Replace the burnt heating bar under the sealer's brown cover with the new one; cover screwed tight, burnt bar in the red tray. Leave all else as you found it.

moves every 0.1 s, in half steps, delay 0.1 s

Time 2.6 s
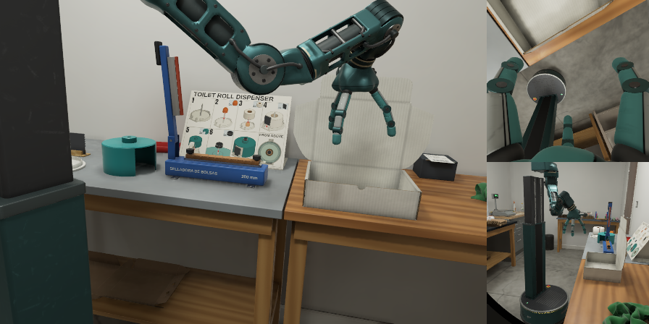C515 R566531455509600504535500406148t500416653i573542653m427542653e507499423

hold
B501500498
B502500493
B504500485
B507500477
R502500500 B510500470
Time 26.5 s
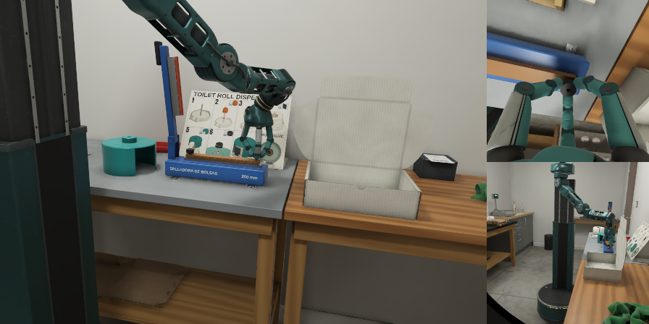C515 R514566533500600500588500453021t500482651i517510652m484509651e483496479

Rt500507497i490494495m510494495
hold
hold
R502494500500506500500
R499488496500516500500
R492486475500530500500
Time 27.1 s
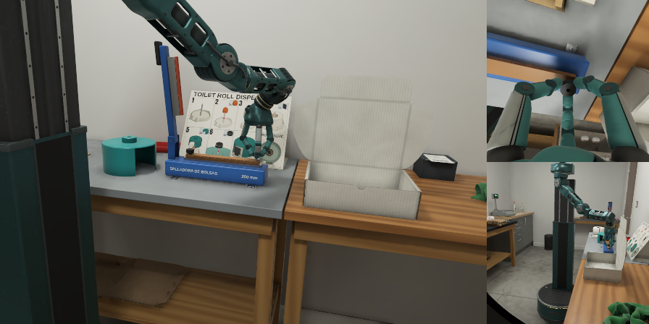C515 R514565533500600500587500451021t500481651i517510652m484509652e483497478

R481488451500540500500
R472496422500546500500t500508497i489493494
R464506406500550500500t500509496i487492493m512493494
R464532408498546500500t500511495i486491492m514492493
R471556427498538500500i485491492m514492492
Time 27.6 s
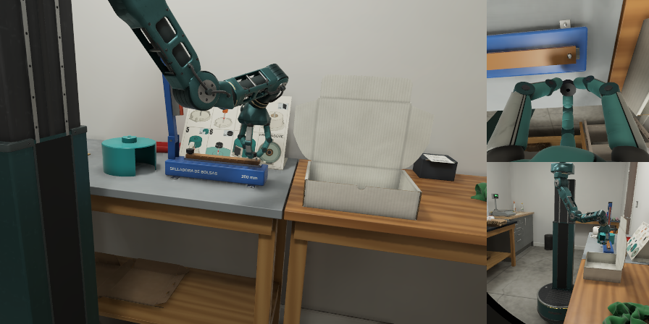C515 R509563519500600500565500424021t500481652i517510652m484509652e471515462

R485578456500524500500
R493586481500510500500
R499574494
R500554498
R500536500
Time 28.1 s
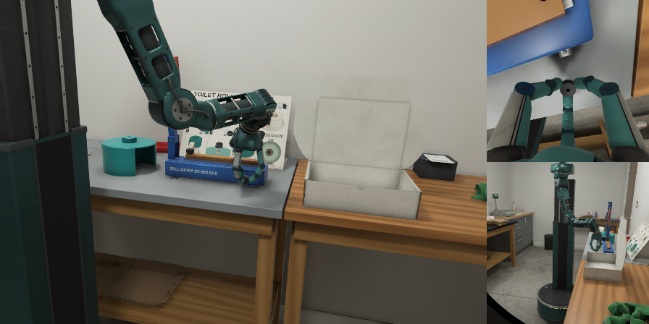C515 R505581508499600500550500413021t500481652i517510652m484509651e462522452

R500524500
hold
hold
R500500502
hold
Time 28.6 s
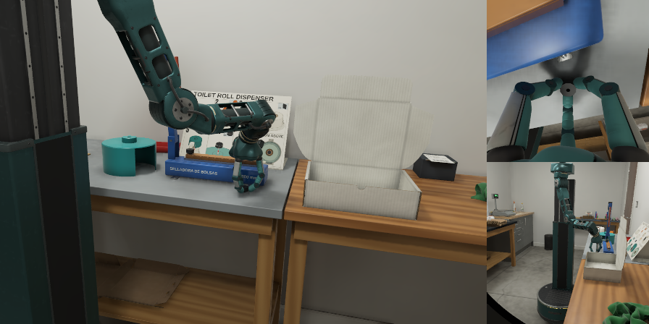C515 R505587508500600500550500413021t500481652i517510652m484509651e462522452

Rt500509496i488492494m511493495
Rt500504499i495497498m504497498
R500502500t500499500i501500500m499500500
Rt500499500
Rt500498500i501501500m499501500
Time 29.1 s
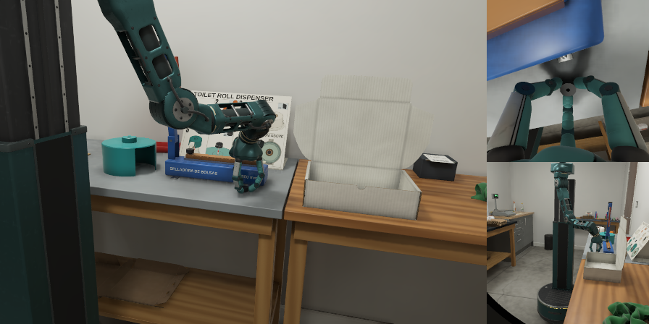C515 R505587508500600500550500413023t500480652i518510652m483510652e462522452

Rt500498500i502501500m498501500
Rt500495500i504503500m495503500
Rt500492500i507504500m492504500
Rt500493500
Rt500495500i504503500
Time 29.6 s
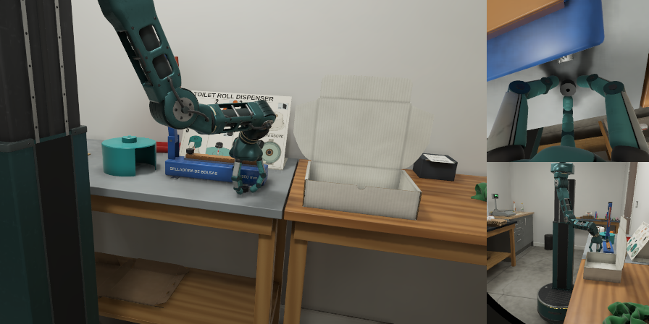C515 R505587508500600500550500413037t500473652i523513652m477513652e463522452

R498500499m498501500
hold
hold
hold
R500484500t500494500i505503500m494503500
R496464501t500489500i510506500m490506500
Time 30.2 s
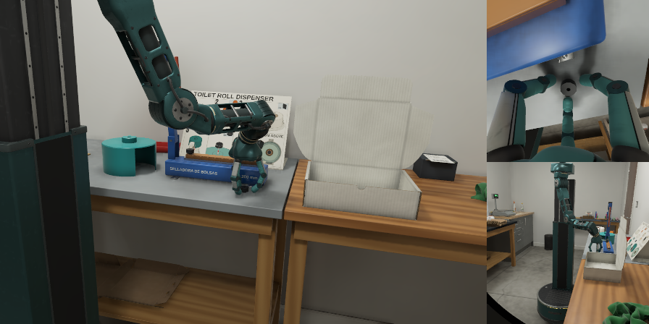C515 R504587508500600500550500413044t500469652i526515652m474515652e462522452

R478438510500496500500t500484500i514508500m486508500
R453422516500492500500t500484500i515509500m485508500
R428416526500486500500i510506500
R411422533500484500500
R403436549498486500500
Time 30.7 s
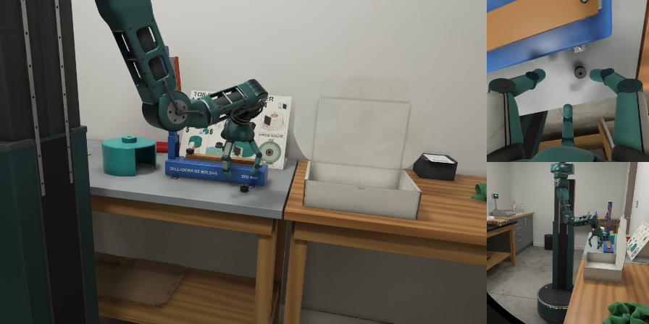C515 R498574511500600500553500415081t500451652i542524652m458524652e458523452

R402454560499490502500
R412482570500494502500
R426506566
R453526543
R480530519
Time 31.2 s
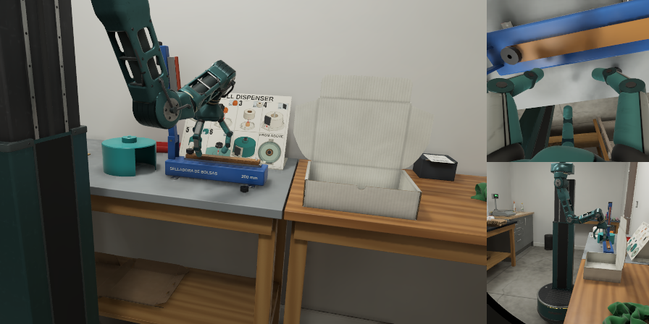C515 R473563526500600500561500421087t500448652i545526652m455526652e451523458

R497522503
hold
hold
R500500500
R499500504
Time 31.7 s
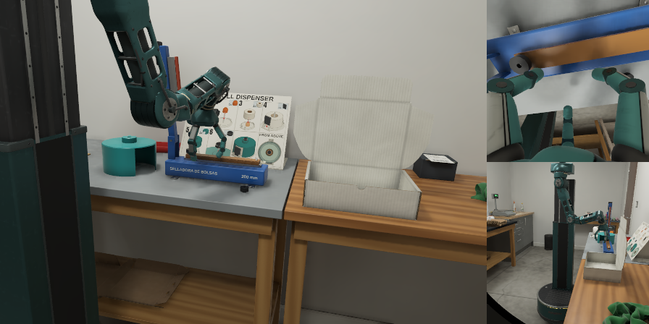C515 R470567529500600500561500421087t500448652i545526652m455526652e450523458

R498502523
R494502543
R495502545
R492500535t500493501
R483500523t500489501
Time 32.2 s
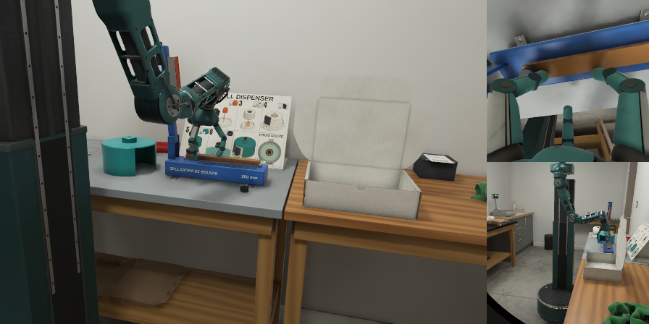C515 R470567535500600500561500421082t500456651i545526652m455526652e452521463

R474500511t500488501
R470502495t500490500
R468502479t500494500
R474500470
R483500465t500503500
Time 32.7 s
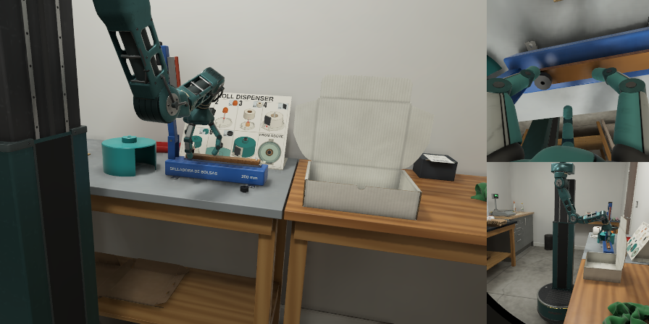C515 R465567537500600500561500421092t500441652i545526652m455526652e450521463

R494500468t500506500
R505502472t500508501
R516500483t500510501
R527500493t500510500
R533500506t500510500
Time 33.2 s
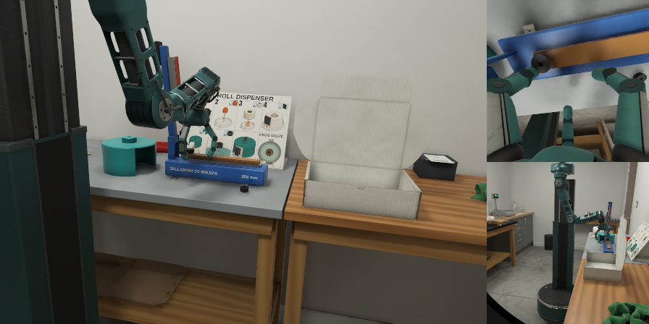C515 R463567531499600500562501422092t500441653i545526652m455526652e448524458

R538500521t500509500
R536500536
R527500543
R505502536t500492500
R490500525500502498500t500490500
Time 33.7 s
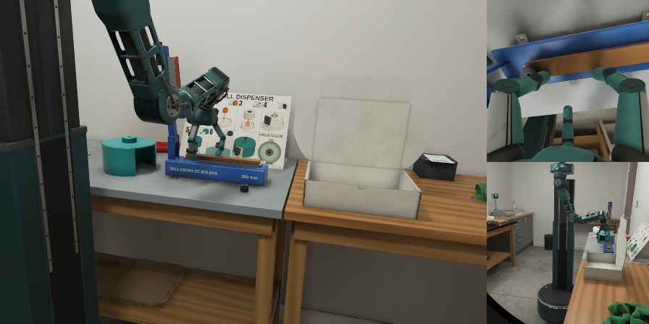C515 R470567535499600500562501422081t500458652i545526652m455526652e452521463

R477498508t500490500
R472498495t500490501
R469500483t500492500
R468502471t500497500
R477502465t500502500
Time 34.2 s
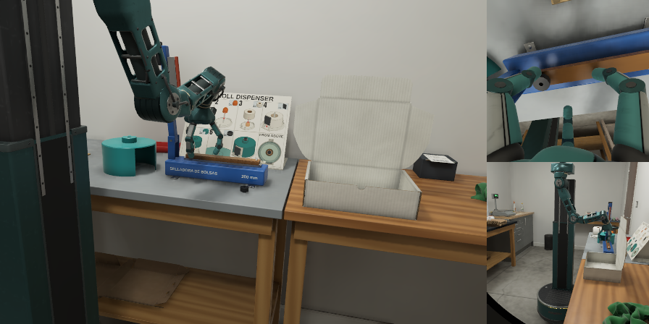C515 R466567538500600500561500421091t500442652i545526652m455526652e450521464

R489502464t500506500
R502500468t500509500
R515500478t500510500
R525500492t500510500
R532500504t500510500
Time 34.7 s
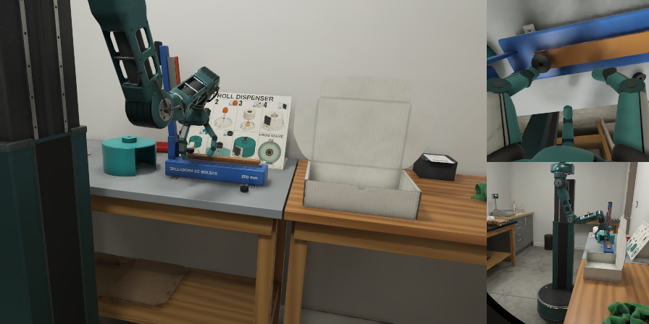C515 R463567531500600500562500421091t500442652i545526652m455526652e448524458

R534500518
R535500532
R524500539t500497501
R509500537t500492501
R492500527t500490501
